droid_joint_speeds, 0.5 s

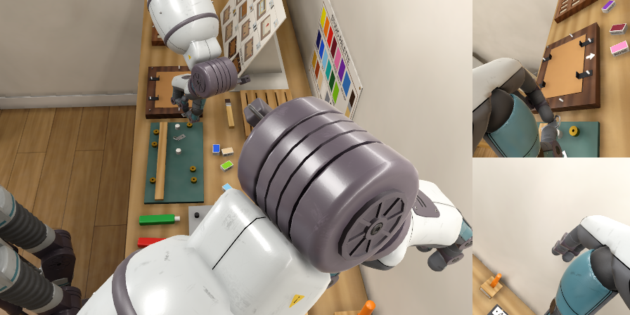R joints 26 75 20 111 77 -95 16, 518 -571 540, 0 0 -100, 100 0 0, 119, tips 21 -14 152, 30 130 154, 6 130 155. L joints 91 30 -118 103 -95 100 -1, 500 174 67, -15 0 -99, 26 -96 -4, 0, tips 24 -43 133, 28 -71 136, 9 -55 81. Torso joints 563. Base. Camera 285 -734 988, 25 60 -76, 94 -34 4

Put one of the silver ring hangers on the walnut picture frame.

[0.00, 0.00, -0.01, 0.00, 0.00, 0.00, 0.00, 0.00, 0.000, 0.000, 0.000, 0.000, 0.000, 0.000, 0.000, 0.000, 0.000, 0.16, 0.40, -0.30, 0.25, -0.68, -0.24, -0.47, 1.00, 0.000, 0.000, 0.000, 0.000, 0.000, 0.000, 0.000, 0.000, 0.000, 0.002, 0.000, 0.000, 0.000]
